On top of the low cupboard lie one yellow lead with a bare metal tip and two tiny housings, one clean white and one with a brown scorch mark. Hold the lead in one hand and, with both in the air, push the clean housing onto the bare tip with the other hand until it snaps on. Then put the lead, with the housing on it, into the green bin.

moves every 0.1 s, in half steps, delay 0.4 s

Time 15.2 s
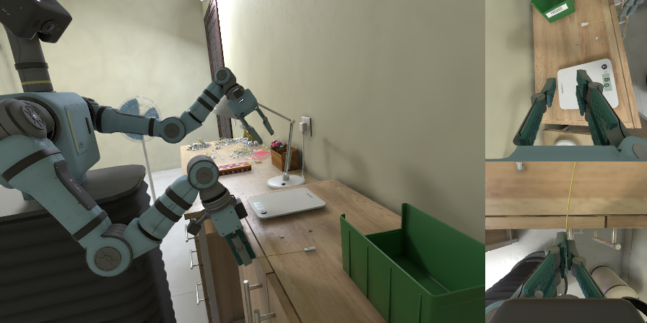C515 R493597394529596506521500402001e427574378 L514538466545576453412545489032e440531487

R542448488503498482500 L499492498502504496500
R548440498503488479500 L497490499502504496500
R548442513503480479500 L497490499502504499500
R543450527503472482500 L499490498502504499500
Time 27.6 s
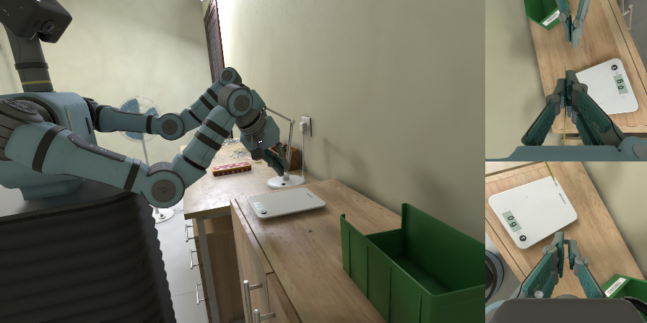C515 R522552431547577544589460477006e453549396 L519540458546576454416554506000e441527481

R493482535
R495486529501498497500
R496494517
R498498504
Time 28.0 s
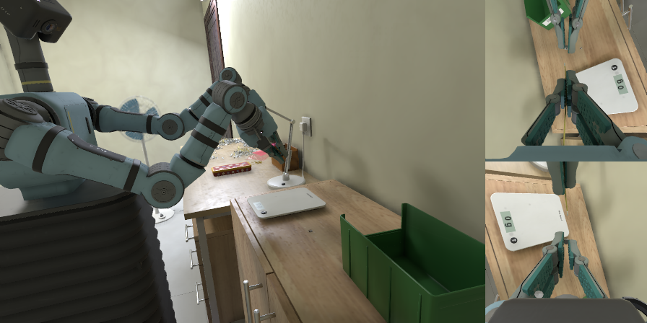C515 R522546437549571551584447494006e453548398 L519540458546576454416554506000e441527481

hold
hold
R501498502503498501500
R503498505504494500500
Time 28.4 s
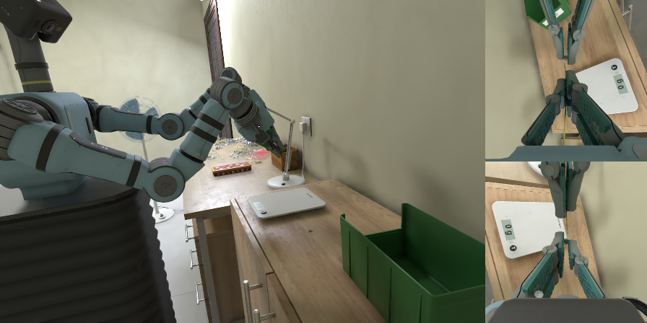C515 R521545441549570551584446494006e452547401 L519540458546576454416554506000e441527481

R503498505506492499500
R502496503506494499500
R501498502504496500500
hold
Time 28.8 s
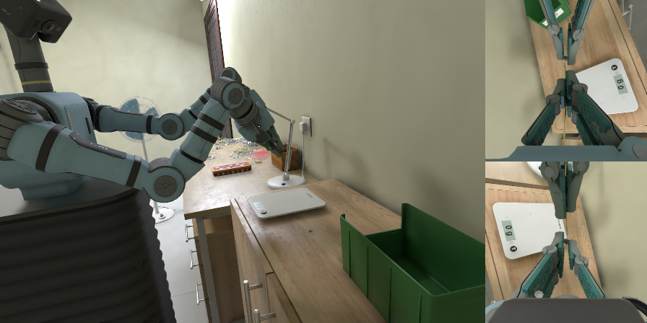C515 R521545442548569554584446496006e453547400 L519540458546576454416554506000e441527481

hold
hold
R499498503
R498496504
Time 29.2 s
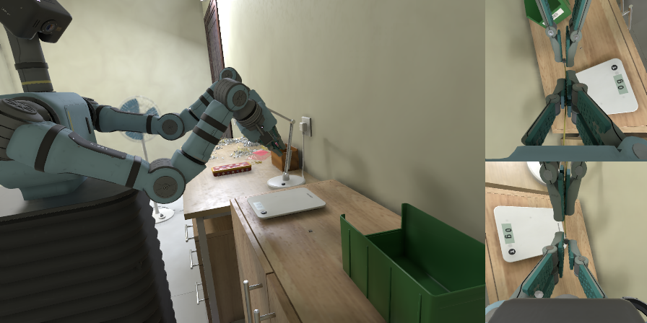C515 R522544442546568557584446496006e453547399 L519540458546576454416554506000e441527481

R498496504
R498500504
R498504504
R496506505
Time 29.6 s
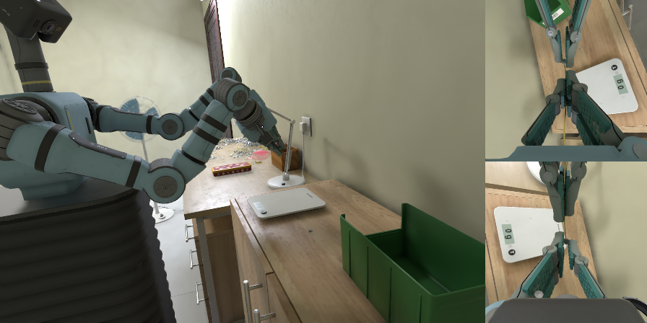C515 R522544442547568557584446496006e453547399 L519540458546576454416554506000e441527481

R496506505
hold
hold
hold
